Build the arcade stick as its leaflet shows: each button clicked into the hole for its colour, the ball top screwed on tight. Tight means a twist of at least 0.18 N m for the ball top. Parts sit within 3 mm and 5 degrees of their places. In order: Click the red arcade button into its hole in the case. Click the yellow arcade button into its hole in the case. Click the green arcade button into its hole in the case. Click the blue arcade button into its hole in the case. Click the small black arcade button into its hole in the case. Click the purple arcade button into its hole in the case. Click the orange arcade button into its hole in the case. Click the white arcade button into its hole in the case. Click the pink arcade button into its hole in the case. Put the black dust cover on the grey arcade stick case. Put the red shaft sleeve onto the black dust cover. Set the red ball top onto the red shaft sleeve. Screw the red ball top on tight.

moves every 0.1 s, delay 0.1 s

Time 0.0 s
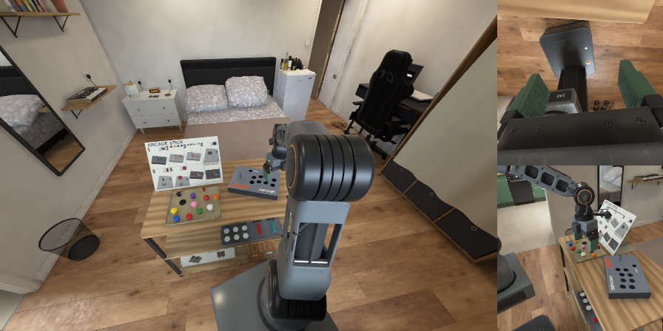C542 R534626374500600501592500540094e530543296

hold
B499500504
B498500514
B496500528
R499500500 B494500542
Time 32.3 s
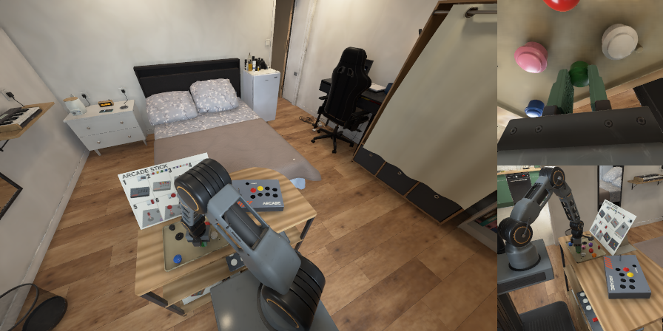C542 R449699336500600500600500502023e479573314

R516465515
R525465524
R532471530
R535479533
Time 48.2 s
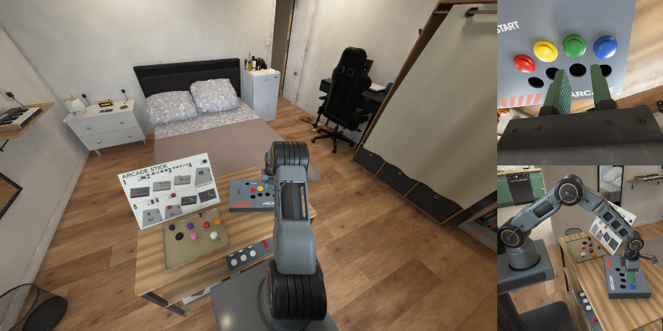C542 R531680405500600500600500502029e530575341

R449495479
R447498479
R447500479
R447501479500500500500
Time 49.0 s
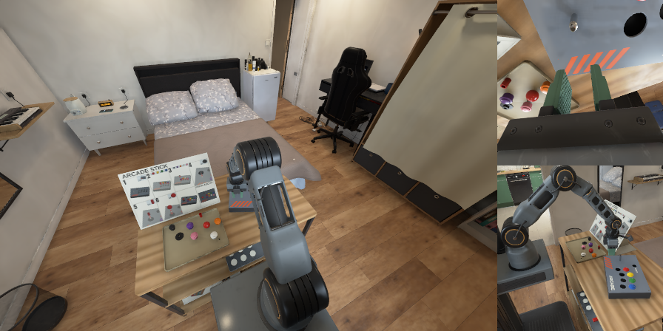C542 R484678386500600500600500502029e505569331

R448506480
R448506479
R448507479
R449508479
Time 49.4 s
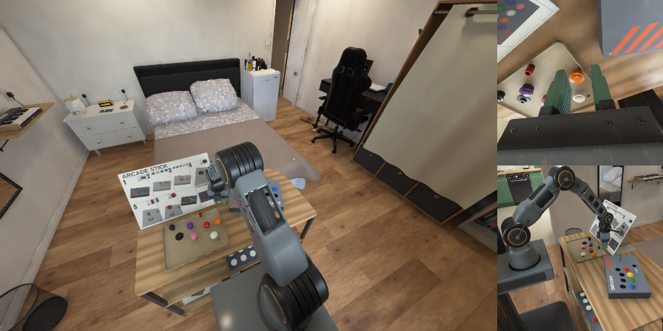C542 R462681377500600500600500502029e493572327

R449508480
R448509480500500500500
R448510480
R449511479
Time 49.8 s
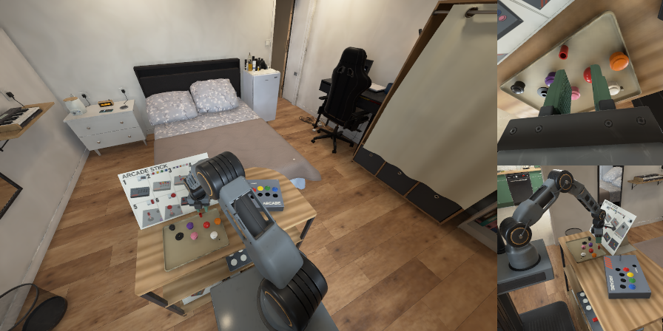C542 R440685369501600500600499502029e481579323

R449511480
R449512480
R450513480
R456513482
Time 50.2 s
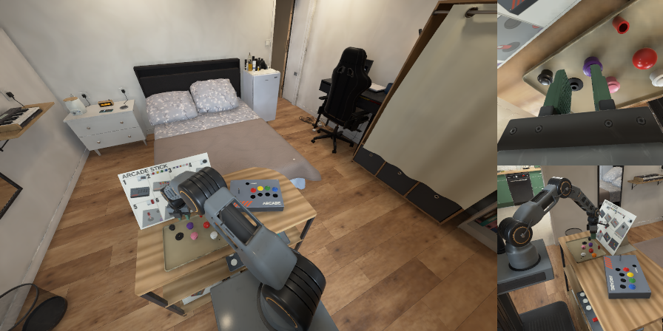C542 R421689362501600500600499502029e473587320

R466513486
R480510492
R492504497
R498500500
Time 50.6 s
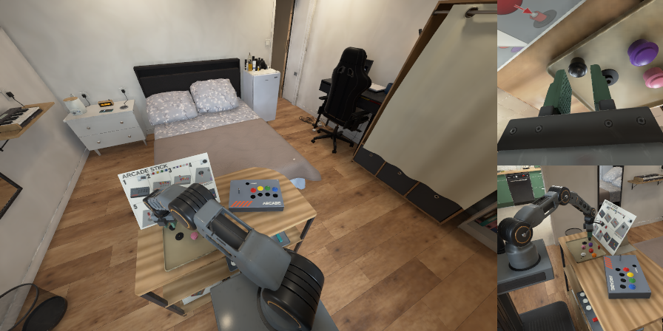C542 R406694355501600500600499502029e466599317

hold
hold
hold
R501501500500500500495
R501502499
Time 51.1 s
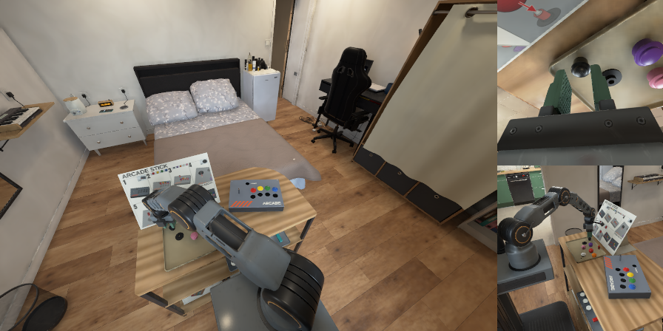C542 R406694355500600500600500502029e466599317

R501505499
R500506500
R500508500
R500508500
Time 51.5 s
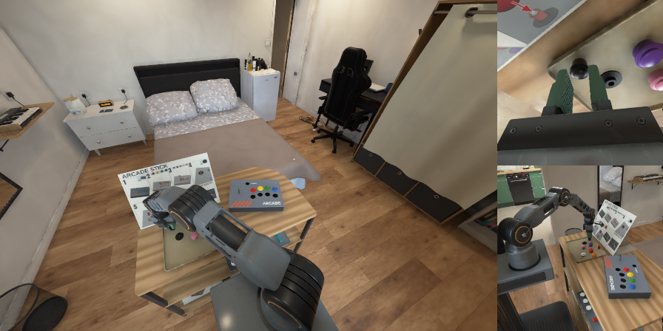C542 R406696355500600500600500502024e465600317

R500508500
R500506500
R501504500
hold
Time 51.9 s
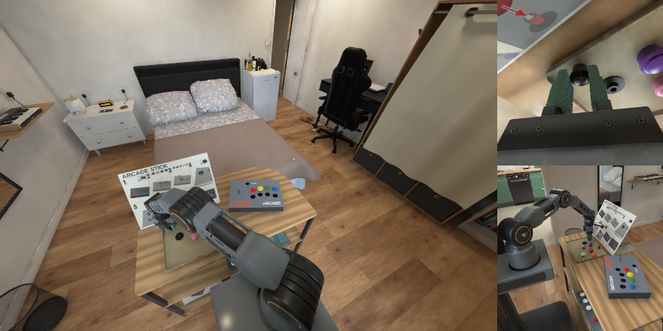C542 R406699355500600500600500502024e465602317

hold
R500502500500500500476
hold
hold
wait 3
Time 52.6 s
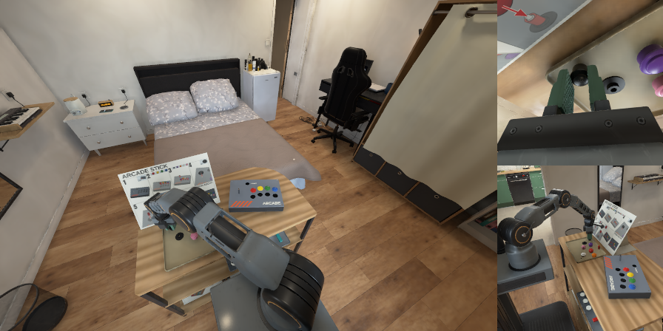C542 R406699355500600500600500502017e465602317

hold
hold
R503498501
R507489504
R517480512
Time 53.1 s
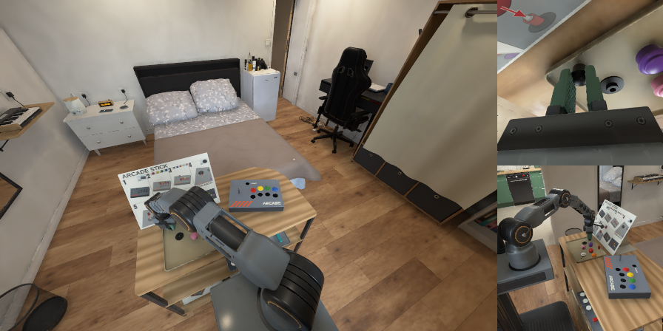C542 R408697356500600500600500502017e466600317

R528475520
R537477526
R541480528
R542484529
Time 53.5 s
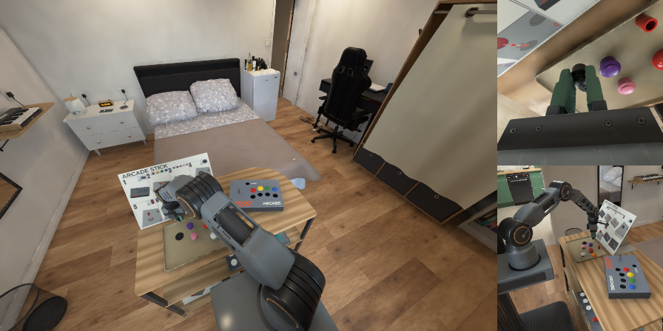C542 R421688366500600500600500502017e474588322

R542487530
R543489530
R544490530
R544491530
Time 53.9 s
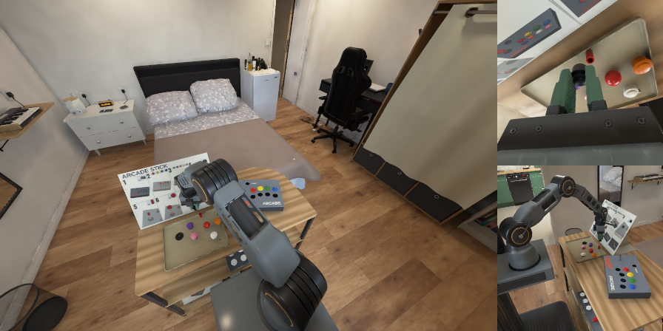C542 R437683376500600500600500502017e481583326

R543492530
R543493530
R544493531
R544494531500500500500
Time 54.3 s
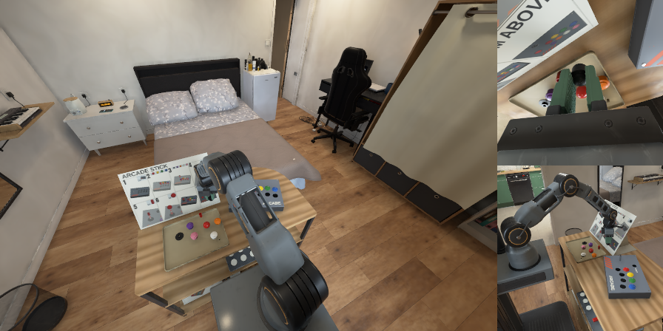C542 R458680391500600500600500502017e494579333

R544496531
R543498530
R544498531
R544499530
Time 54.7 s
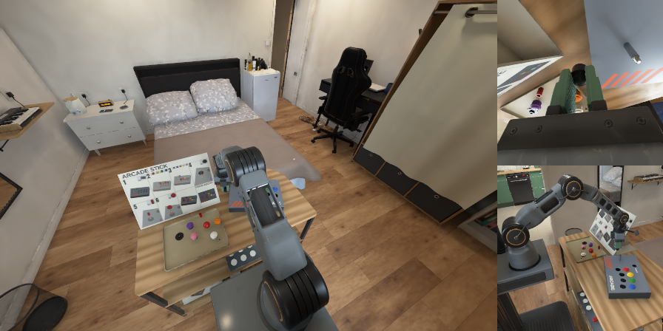C542 R477678404500600500600500502017e503581339

R544500530
R543503530
R543506530
R536510525
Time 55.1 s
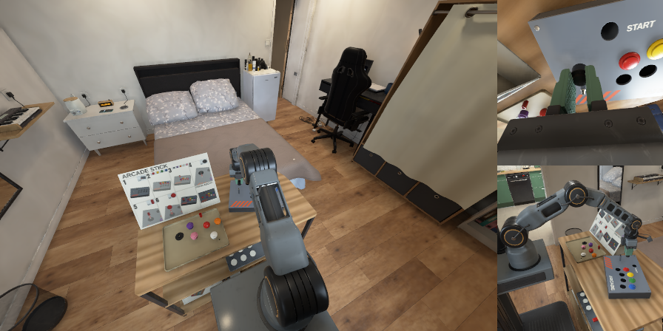C542 R495679416500600500600500502017e512587345

R526513518
R514511510
R506506504
hold
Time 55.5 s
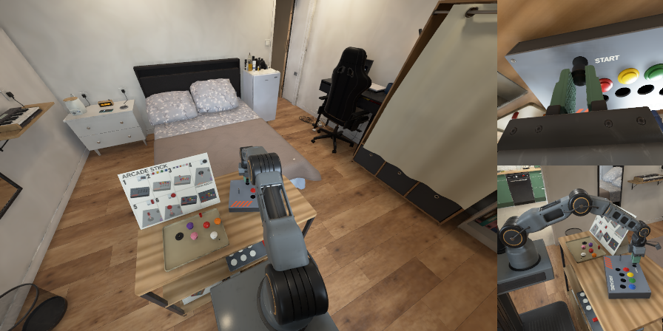C542 R503683421500600500600500502017e516593348

hold
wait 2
R499504500
R499509501
R499510501
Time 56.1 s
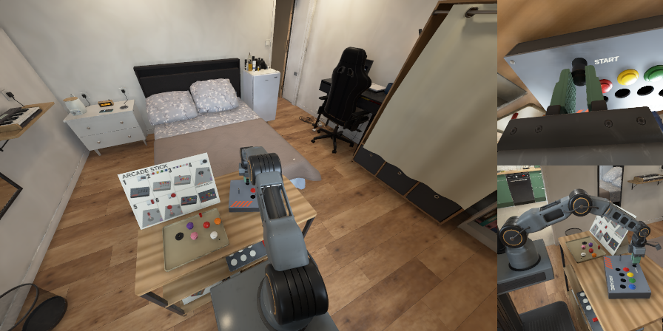C542 R502685421500600500600500502017e516594349

R500508500
R500509499
R500511500
R500512500
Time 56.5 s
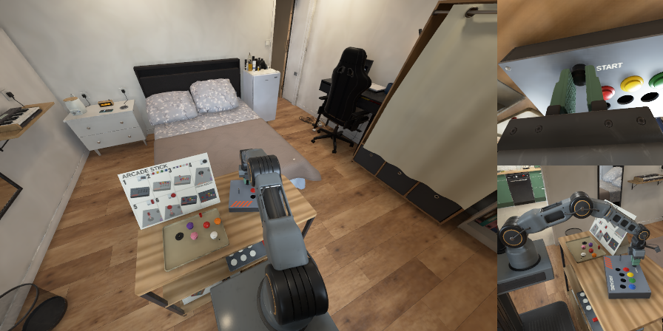C542 R502689421500600500600500502017e515597349

R500511500
R500508500
hold
R500503500
